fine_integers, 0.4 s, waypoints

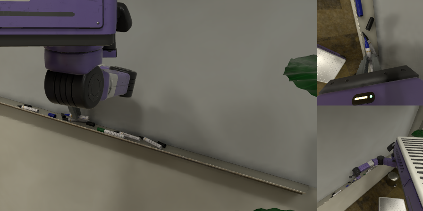R 348 638 907, 25 15 -96, 63 73 28, 14. Camera 255 -986 1548, 26 90 -34, 96 -26 4
34786,63827,90651,10377,27545,3431,1439

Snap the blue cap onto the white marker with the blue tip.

31582,66765,90756,9892,25130,4966,0
